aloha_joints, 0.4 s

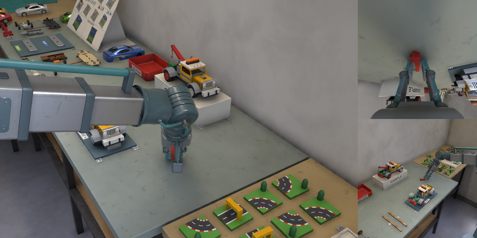R joints 77 74 84 84 28 -65 104, 294 -604 22, 46 -8 -88, 18 98 1, 21. Torso joints 708. Base. Camera -474 -401 620, 82 -23 -53, -26 -96 1
[1.338, 1.288, 0.084, 0.084, 0.497, -1.137, 1.807, 0.22, 0.708, 0.000, 0.000, 0.000]

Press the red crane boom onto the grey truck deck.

[1.275, 1.348, 0.089, 0.089, 0.299, -1.226, 1.962, 0.27, 0.708, 0.000, 0.000, 0.000]
